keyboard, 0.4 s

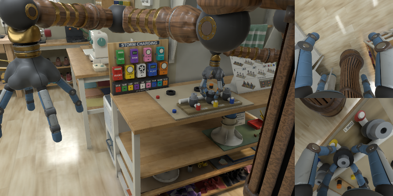R 400 547 1293, 1 100 0, -37 0 93, 73, tips 0 -47 179, 46 0 178, 0 46 179, -47 -1 179. L -293 312 550, 0 100 0, -65 1 76, 195, tips 0 110 179, 110 0 179, 0 -110 179, -110 0 179. Camera 639, 0 41 91, 100 0 0

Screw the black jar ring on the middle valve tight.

R> a1 r1 q45
